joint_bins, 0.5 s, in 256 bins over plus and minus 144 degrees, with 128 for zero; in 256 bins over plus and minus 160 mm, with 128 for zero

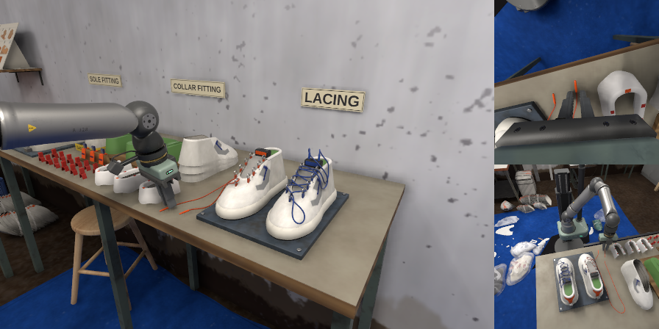R joints -84 36 -87 96 36 71 2, 509 186 19, 20 -3 -98, 18 98 0, 12. Torso joints 245. Base. Camera 69 -349 374, 77 52 -36, 56 -83 0

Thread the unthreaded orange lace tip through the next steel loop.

128 128 128 128 128 128 128 1 128 128 128 128
